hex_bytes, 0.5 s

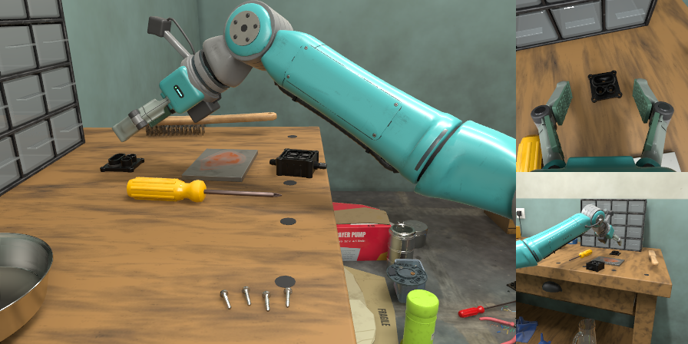R -187 159 654, -81 54 24, 28 0 96, 74. Camera 230, -1 34 94, 100 3 0

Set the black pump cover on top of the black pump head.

7CA82394880881580D4A7
